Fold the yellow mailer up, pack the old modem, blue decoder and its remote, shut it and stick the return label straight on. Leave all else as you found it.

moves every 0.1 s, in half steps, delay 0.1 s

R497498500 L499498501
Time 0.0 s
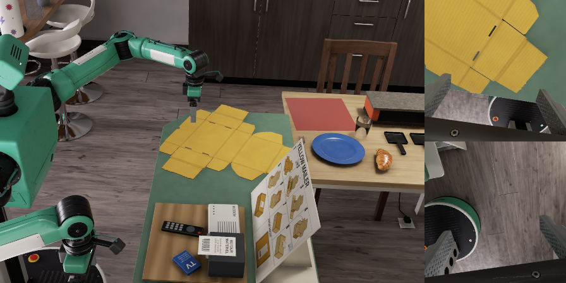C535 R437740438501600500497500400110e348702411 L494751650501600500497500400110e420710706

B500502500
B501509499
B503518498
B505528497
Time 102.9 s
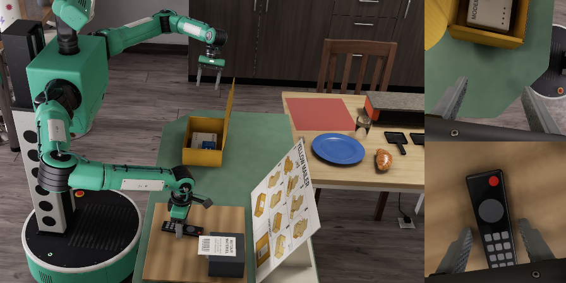C535 R487802542500600500479500402060e400721519 L506761716486591460401489508070e454725809

R499496501500500500493
hold
R499498501500500500493
hold
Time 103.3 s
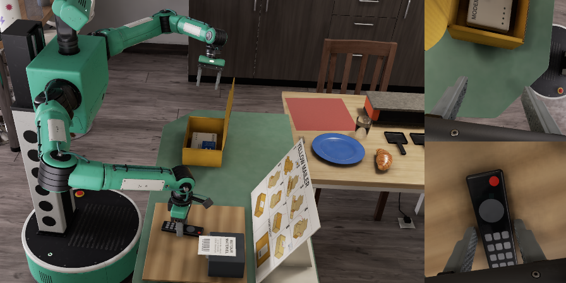C535 R487802543500600500479500402041e400721519 L506761716486591460401489508070e454725809

R497498500500500500493
hold
hold
hold
R499482501500500500493
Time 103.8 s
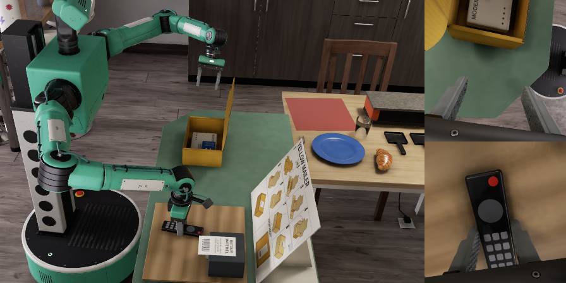C535 R487802542500600500479500402040e400721519 L506761716486591460401489508070e454725809

R499452501500498500504
R499422501499490499500
R499402504499480499500
R500408517499474501500
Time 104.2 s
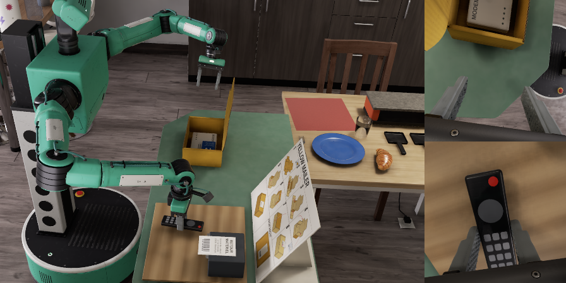C535 R487793542501600500482500402039e398720519 L506761716486591460401488508070e454725809

R506426537499468501500e521472510
R510454558500464500500e530472513
R511478576500464500500
R514492585500464500500
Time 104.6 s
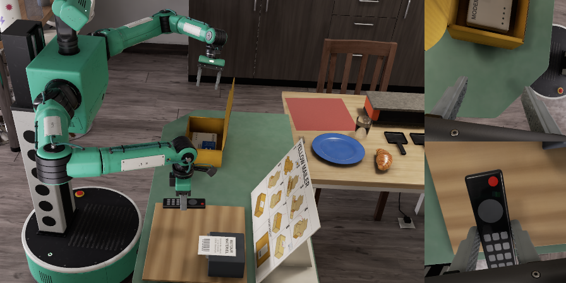C535 R489777550500600500506500400039e400714520 L506761716486591460401488508070e454725809

R514498588500466500500
R513500586500466500500
R513498586500464500500e557482528
R513498589500464500500e557480531
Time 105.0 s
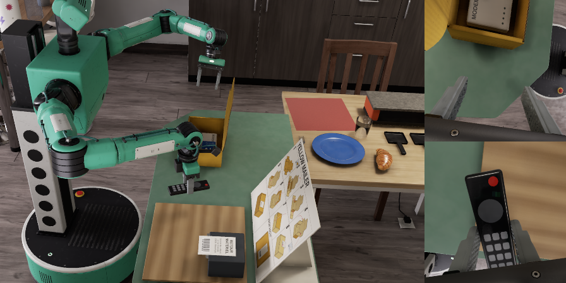C535 R492777569500600500532500405039e410712524 L506761716486591460401488508070e455725809

R513498589500464500500e559486534
R513498589500466500500e557488534
R511498593501466499500e558488538
R507500598501464499500e561490544
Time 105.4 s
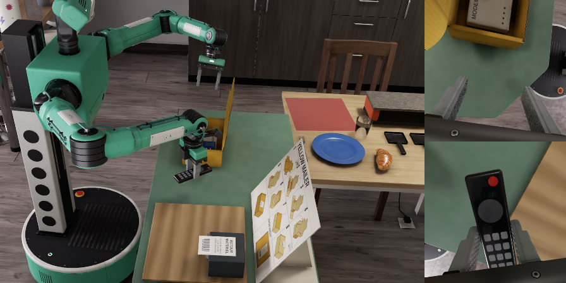C535 R495776588500600499557500418039e423708531 L506761717486591460401489508070e454725809

R504500600500464500500e562492548
R503500602500466500500e565494554
R502500603500466500500e562494556
R500498605500466500500e561494561
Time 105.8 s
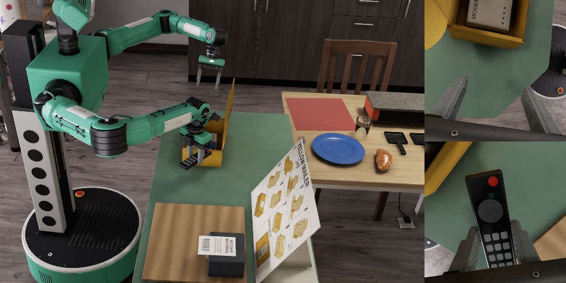C535 R497777610500600500577500436039e436706542 L506761717486591460401489508070e454725809

R500498602500468500500e560496565
R500498605503468500500e558498569
R499500603503468500500e555500572
R499502603500466500500e552502575
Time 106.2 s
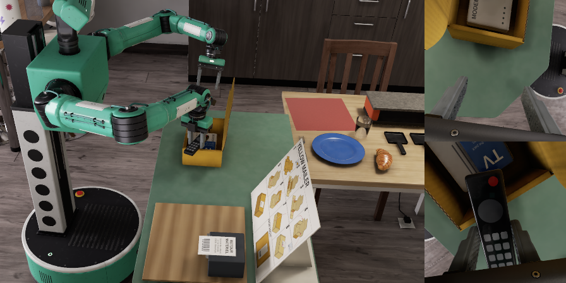C535 R497777633500600500590500457039e448704556 L506761717486591460401489508070e454725809

R499500603500466500500e550502581
R499500603501468499500
R500498602501468499500
R499498578501474499500
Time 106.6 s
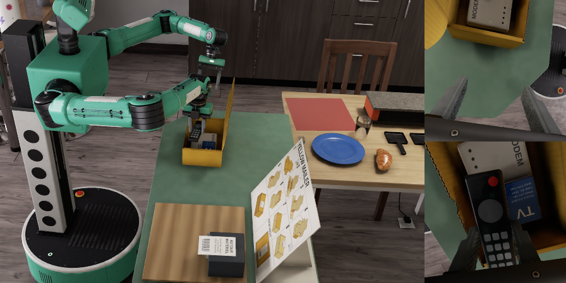C535 R497778657500600500598500482039e459704574 L506761717486591460401489508070e454725809

R497498534
R497498506
R496498496500500500500
R497498497
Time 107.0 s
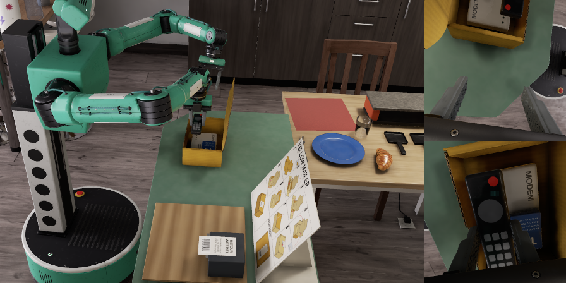C535 R497778667500600500600500493039e463706582 L506761717486591460401489508070e454725809

hold
R499506499
R497522497e503508503
R497544497
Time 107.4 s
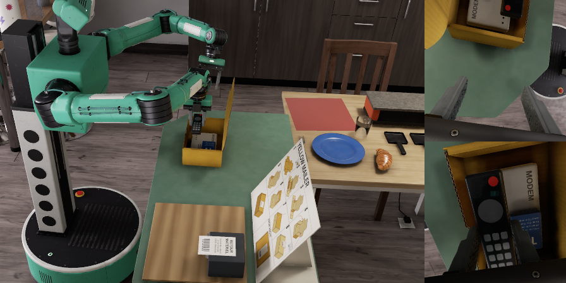C535 R497778667500600500600500493039e463706582 L506761717486591460401489508070e454725809

R499568499
R499574499
R499556499
R497532497e504516504
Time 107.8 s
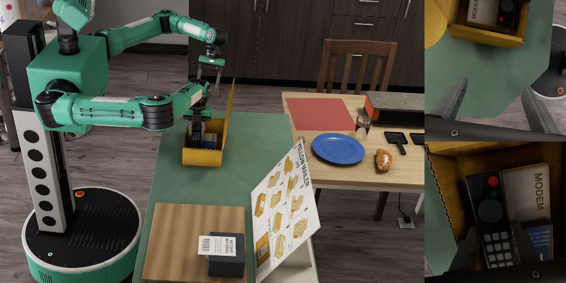C535 R497792667500600500600500493039e465713583 L506761717486591460401489508070e454725809

R497516497
R499508499
hold
hold
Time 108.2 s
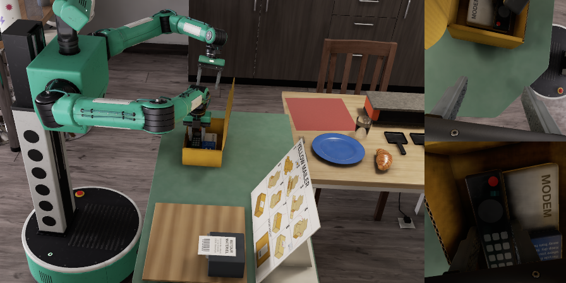C535 R497797667500600500600500493039e465715584 L506761717486591460401489508070e454725809

R497500497500500500513
hold
hold
R499498499
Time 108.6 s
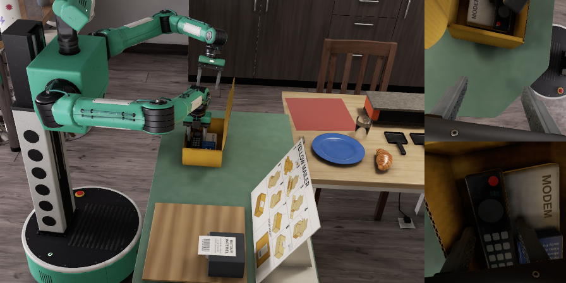C535 R497797667499600501600501493052e465715583 L506761717486591460401489508070e454725809

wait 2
R499492499
R499464499
R499434499
R499410499e490456496
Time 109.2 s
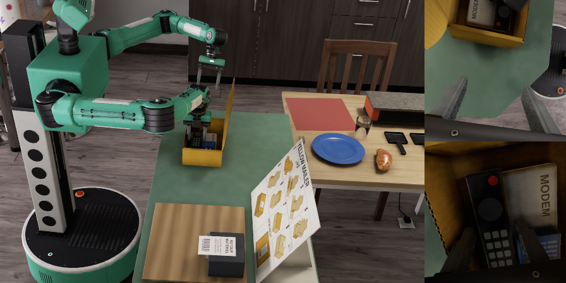C535 R497794667499600500600501493052e465714583 L506761717486591460401488508070e454725809

R499400499501500499500e487448496 L499498499497500500500
R503396500506500497500e484454490 L514498497487498501500
R508396500510500496500e483462486 L528496497475496503500
R514396500513500493500e482470479 L537496497469494503500
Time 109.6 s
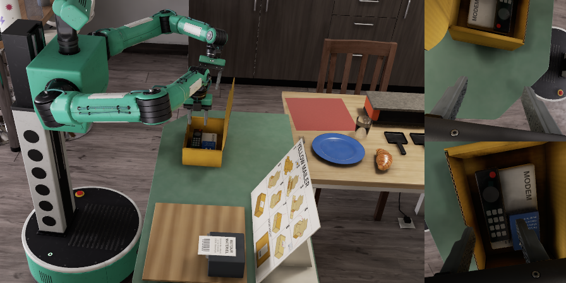C535 R497776667501600501600500493052e462703581 L506761717486590458401489509070e454726810

R517396500516498493500e480470477 L537496497467494501500
R514396500516498493500e482470484 L535496496467494501500
R516396499516500493500e483470489 L537496497467496501500
R523400500516500493500 L541494496466496503500
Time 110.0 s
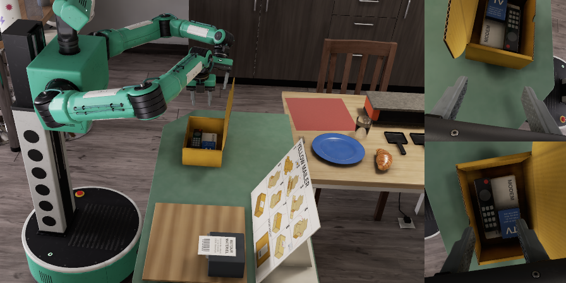C535 R501751667506599513600495494052e457696576 L515760716486575436401489507070e452732812

R531402500517498494500 L549494493466494503500
R549416501520498497500 L559496489469494503500e524528473
R571434503521500501500 L566496484467496501500
R588458503521500504500e523520534 L575498481467496501500
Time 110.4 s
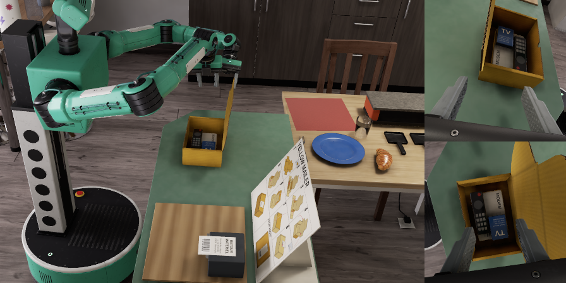C535 R509730668509596526599492494052e455692576 L527759716488557419401488507070e455738809

R592486504520500506500e530528544 L575498476469496503500
R568530508509500511500e533534552 L555496453476496501500
R538570513494500517500 L530496433484496501500
R513592516484500518500 L510494450
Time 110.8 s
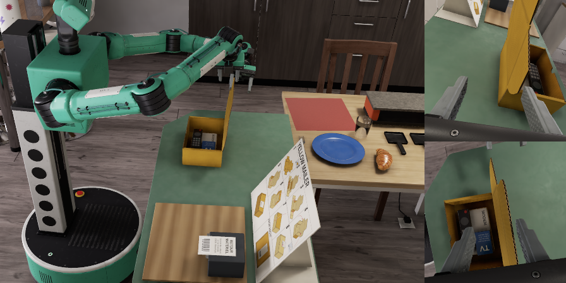C535 R527727669503593538600500493052e461697584 L542759710489537408401488507070e463746798

R497590514480498517500
R492558509486500511500
hold
hold
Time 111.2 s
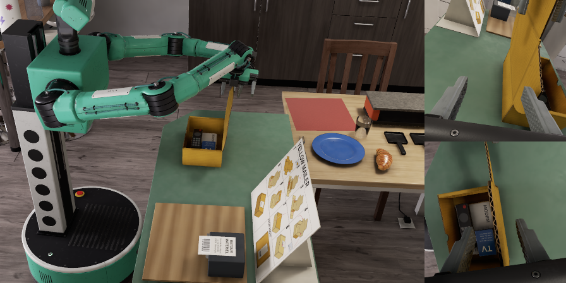C535 R529745673491596527599512493052e466704595 L544759704489534407401488507070e465747794

L497498494
hold
hold
L497498500
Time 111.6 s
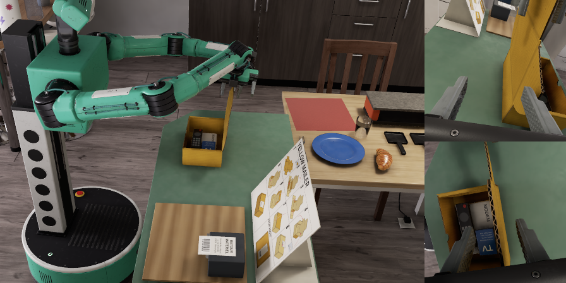C535 R529745672491596527599512493052e466704595 L544759703490534407401488507070e465747794

R497500497
Re501496507
hold
hold
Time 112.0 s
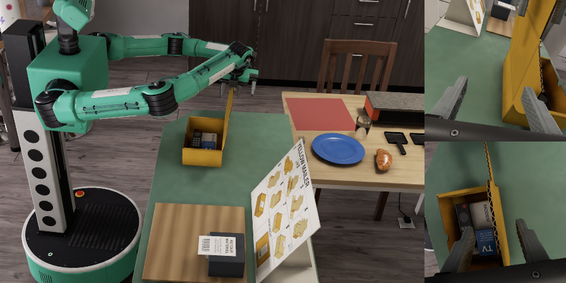C535 R529745672491596527599512493052e466704595 L544759704490534407401488507070e465747794

R496498499500500500460
R497498497500500500460
R497498497501500499460
R499498499501500499470
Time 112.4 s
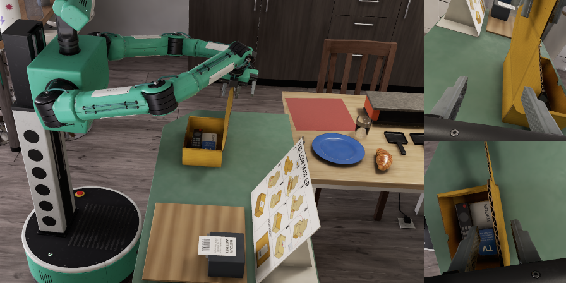C535 R529745672490596527599512493030e466703595 L544759704490534407401488507070e465747794

hold
hold
R496498499 L494496497
R496502499 L470494490
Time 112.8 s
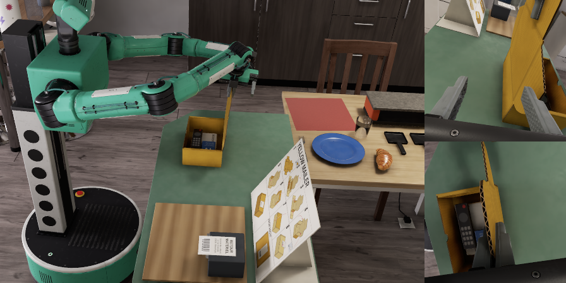C535 R529745672491596527599511493003e466704594 L544759704490534407401488507070e465747794

R496508499 L446492483e480500528
R494512500 L436490476e477498531
R496516499 L436490465e483500523
L449492449e496504504
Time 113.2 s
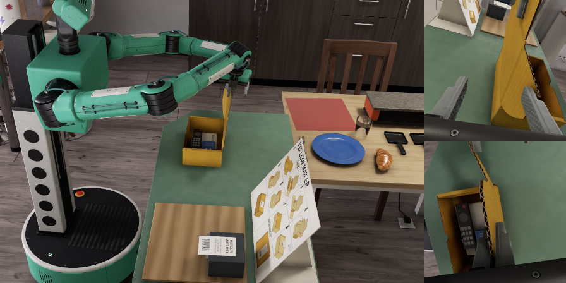C535 R528745672491596527599511493002e466704594 L535758701490534407401489507070e461747800

L463494438e508504489
L477496429e520502475
L487498425e527500465
L494498424e530504456
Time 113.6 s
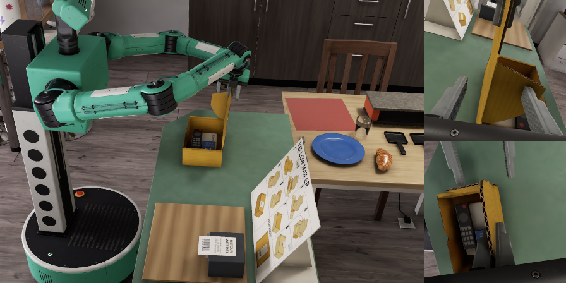C535 R528745672491596527599511493002e466704594 L527757688490534407401489507070e462747799

L497498429e527502459
L499500456
hold
hold
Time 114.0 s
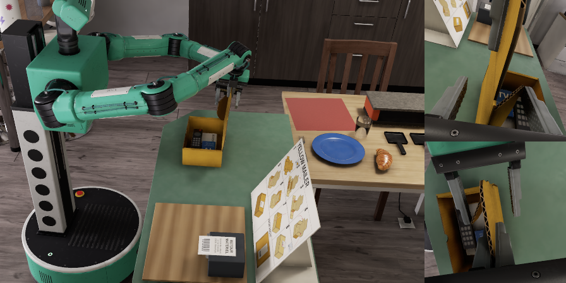C535 R528745672491596527599511493002e466704594 L526757675489534407401488507070e467747792

hold
L500498500499500499460
L501498499499500499460
L501498499500500500460
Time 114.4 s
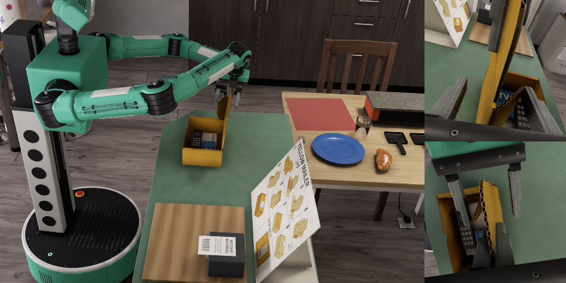C535 R528745672492596527599511493002e466704594 L526757675489534407401489507069e467747792

L501498501501500501460
L499498499500500500470
hold
R496516499
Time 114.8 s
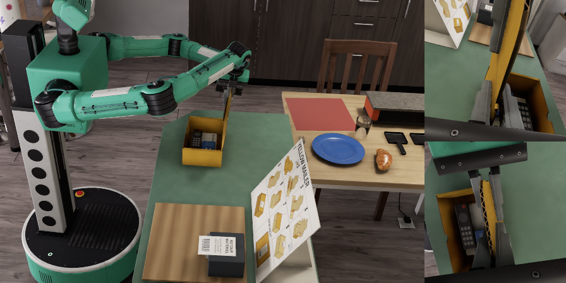C535 R528745672492596527599511493002e466704594 L526757675489534407401489508010e467747792

hold
L499498499
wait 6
L500498497
hold
hold
R496514499499498501540 L499498499501498501540
R496512499499498501540 L500498500501498501540
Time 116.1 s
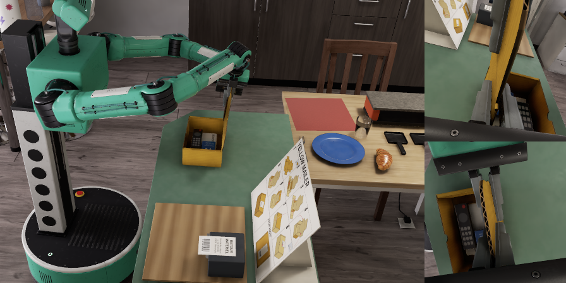C535 R528745672492596527599511493002e466704594 L526757675489534407401489508010e467747792

R497506500500500500540 L500498503501498501540
R497488492501500499540 L497496511503500500520
R493482453506500500524 L499488547510500499500
R491484412511502500500 L503480582520502497500e485460533
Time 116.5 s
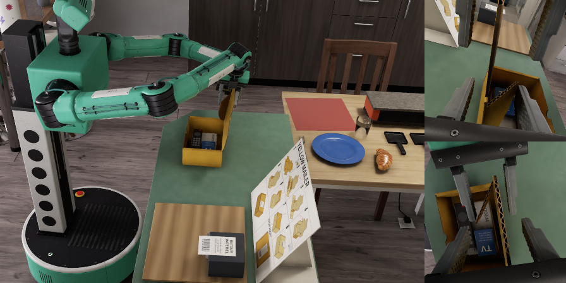C535 R528746671491596527599511494070e466704594 L527757677489535407401489507053e467747792

R491488393517502500500 L507472589528504497500e487442530
R491492393521502499500 L506466574531504497500
R493496397527502499500e460538404 L506462542534504497500
R494496401531502497500e457540410 L504456510537504497500
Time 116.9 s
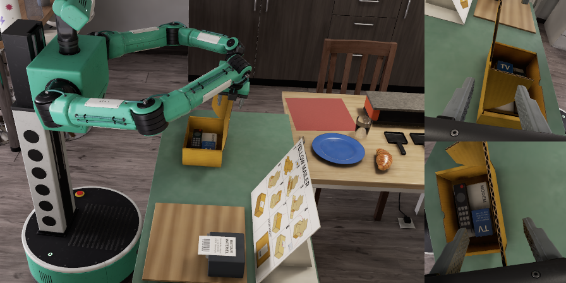C535 R527744648493591540599511493070e460708573 L528750695488554416401489507053e463736799

R498500402533504499500e459550419 L503454492538506499500
R505500409535504499500e465550436 L503456486537504497500
R523506435535504499500 L500474472537504497500
R541512459537504497500 L499490459537504497500
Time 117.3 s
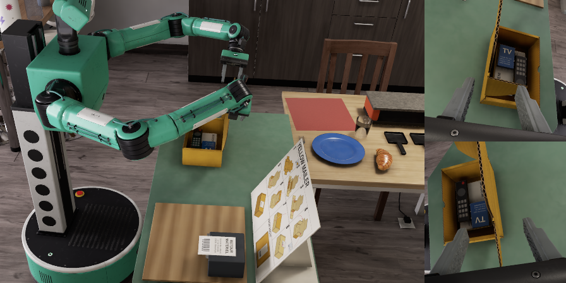C535 R528744630495580560599511494070e450717554 L529742694487572432401488507053e468722792

R548518472537504497500 L498498451537504497500
R542524474537504497500 L496502448535504496500e528450415
R524534479535504496500 L491502435533504496500e527454405
R507544482535506496500 L491500421528504497500e525464392
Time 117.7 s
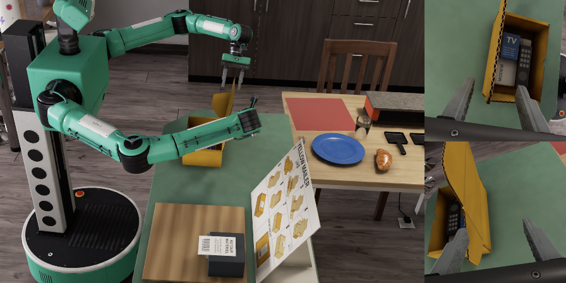C535 R538749622498557582599511494070e450729553 L529741682487590458401488507053e475710776

R499554482537506497500 L489502407521504499500e522480390
R496554482535504499500 L489506401514502497500e518488391
R496532490521502499500 L489508401510500499500e513492391
L489506407507500499500e508494393
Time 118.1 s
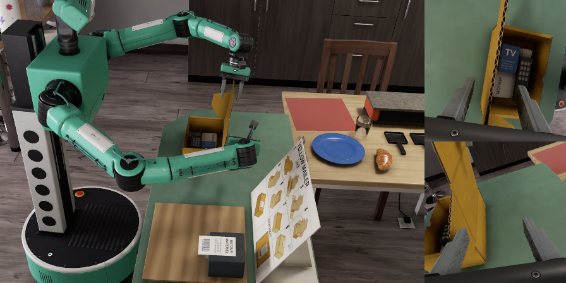C535 R539761617503535594599512493070e446745550 L528743661487595472401488507053e479704753

L491500443504500499500e503500432
L496498484
L499498504499500499500
hold
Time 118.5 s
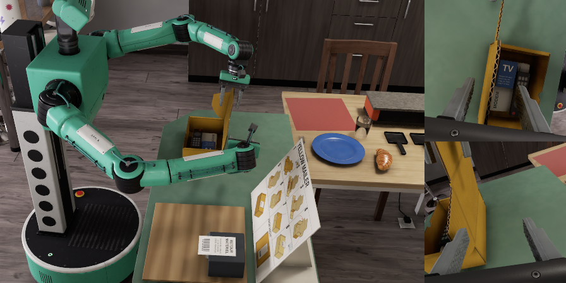C535 R538760618503534594599511493070e445746549 L527743651487596475401488506053e480703740

hold
hold
L497498503
L497498506
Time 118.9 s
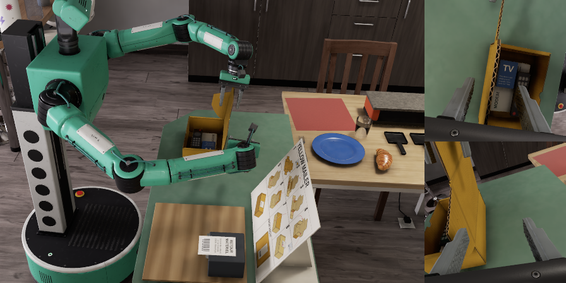C535 R538761618503534594599511493070e445746549 L527743650487596475401488507053e480703740

hold
hold
hold
L496498501500500500460
L497498503500500500460
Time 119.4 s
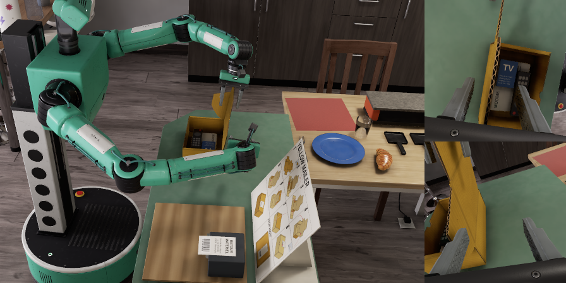C535 R538760618503534594599511493070e445746549 L527743651487596475401489507053e480703740

L497498503500500500460
L499498501500500500472
hold
hold
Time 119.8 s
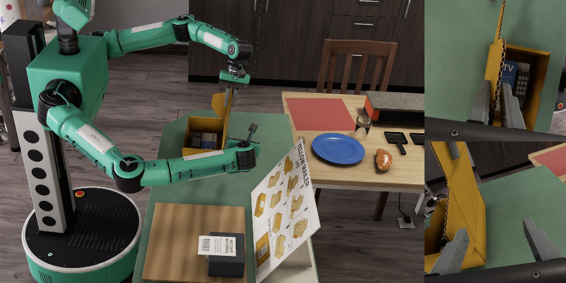C535 R538760618503534594599511493070e445746549 L527743651487596475401488507013e480703740

hold
hold
hold
hold
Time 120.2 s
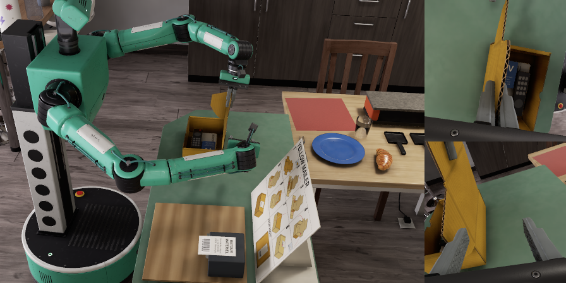C535 R538760618503534594599511493070e445746549 L527743651487596475401488507003e480703740

R493498504 L497500503
R473496516 L496504504
R451492527 L496510504
R441490534 L496514504
R444492543 L497518503
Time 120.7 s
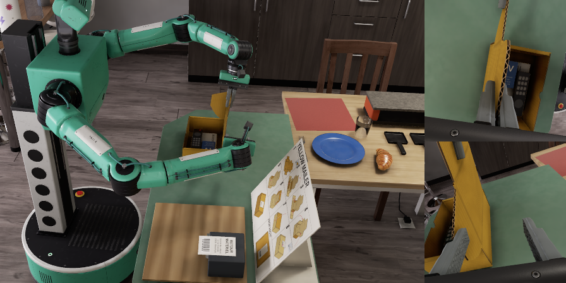C535 R535760620503534594599511493070e442747545 L527743651487596475401489507003e480703740

R458494559
R472496571
R489498574
R500498576e530500527
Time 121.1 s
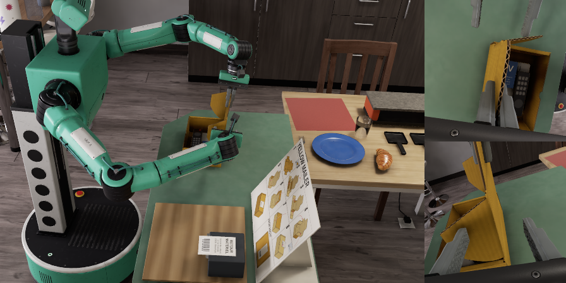C535 R523759631503534594599511493070e438749542 L527743651487596475401489507003e480704740

R507498575e535496532
R509498571e534500534
R504498544
R501498516
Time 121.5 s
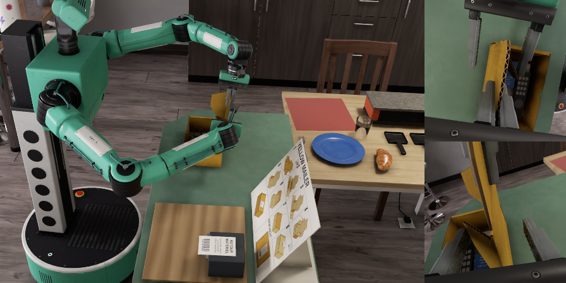C535 R524759647502534594599511494070e444749548 L527743651488596475401489507003e480704740

hold
hold
hold
R499498501500500500460 L497516503500500500540
R499498501500500500460 L497514503500500500540
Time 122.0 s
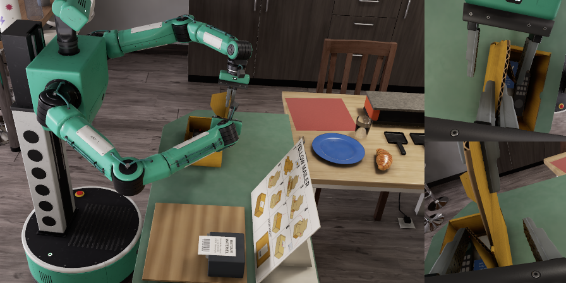C535 R524759649502534594599511493070e445749549 L527743651488596475401489507003e480704740

R503500500500500500460 L497506503499500501540
R500498500500500500464 L499482501499500501540
R497498503 L503450500500500494500
L507420496500502489500e487456476
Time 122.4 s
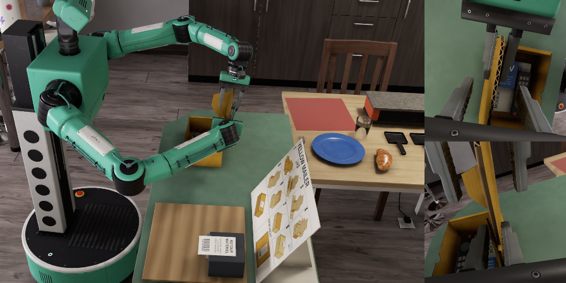C535 R525759649502534594599511494016e445749549 L527744651487596475401488506056e480704740

L511406494501502487500e483448466
R499498501 L517412494501500487500e483458463
R499500501 L544438493499496479500e487474465
R499502501 L571466494494492472500e494490469
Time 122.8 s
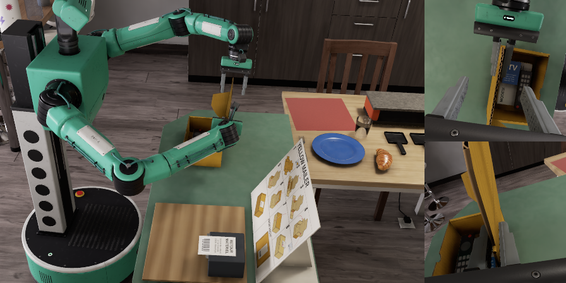C535 R525759649502534594599511494010e445749549 L530725649495597476400497507068e477694735

R499506501 L574498491494492472500e499504476
L559524491497494475500
R499508501 L527546493503496483500
L492556497508498494500
